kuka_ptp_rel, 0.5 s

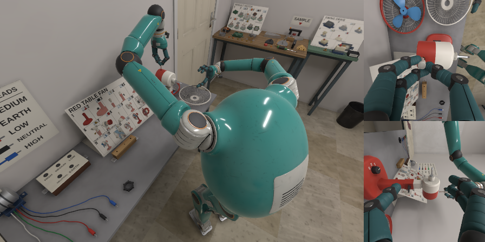R joints 81 66 -75 77 4 77 67, 499 -121 238, -26 97 1, -5 -3 100, 89, tips 0 -54 146, 12 53 147, -12 53 147. L joints 123 48 -69 69 -78 101 -102, 576 95 360, 9 -8 -99, -89 -45 -5, 0, tips 0 9 144, 12 -13 146, -12 4 144. Torso joints 432. Base. Camera -226 452 796, 59 -37 -71, -51 -86 2

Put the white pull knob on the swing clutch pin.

R: GRIP(89.7)
L: PTP_REL {A1 -1.22, A2 0.69, A3 -0.08, A4 2.00, A5 -0.31, A6 -1.09, A7 0.78}
